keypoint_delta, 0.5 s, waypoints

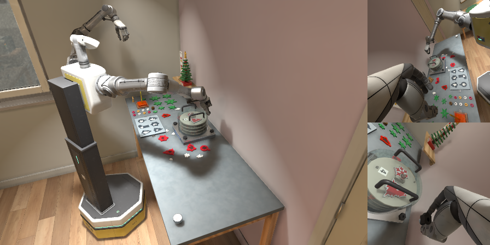R 145 795 1428, 37 93 -4, 11 0 99, 12, tips 15 31 134, 17 70 135, 7 49 67, -11 47 60. L -530 407 2029, 1 100 1, -79 0 62, 38, tips 14 -24 134, 25 -78 136, 7 -78 136, -11 -78 131. Base. Camera 1845, -2 52 85, 100 3 0

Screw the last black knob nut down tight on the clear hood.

R495502619470500470488500438t506529489i504473489m500500501r500500500 L499500501497501503504501497t500499499m500500500r500501500 B500500500
